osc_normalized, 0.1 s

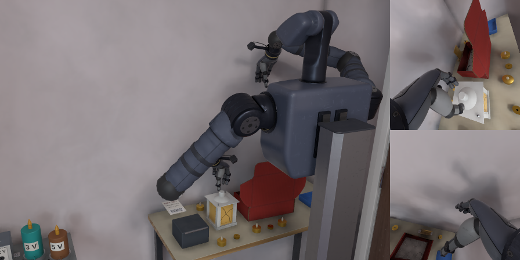R 552 -124 1377, 0 0 -100, 98 -20 0, 96, tips 15 -12 123, 21 106 124, 4 106 125, -13 107 122, -28 104 102. L 446 106 969, 0 0 -100, -64 76 0, 46, tips 15 -16 124, 24 -77 125, 7 -77 125, -10 -41 66, -21 -39 59. Camera -878 737 1721, 88 -34 -33, -36 -93 0

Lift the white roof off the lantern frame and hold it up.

[0.000, 0.000, 0.000, 0.000, 0.000, 0.000, -1.00, 0.000, 0.000, 0.000, 0.000, 0.000, 0.000, 0.000, 0.000, 0.000, 0.000, 0.000, 0.000, 0.000, 0.000, 0.000, 0.006, -0.008, -0.011, 0.000, 0.000, 0.000, 0.05, 0.000, 0.000, 0.000, 0.000, 0.000, 0.000, 0.000, 0.000, 0.000, 0.000, 0.000, 0.000, 0.000, 0.000, 0.000]
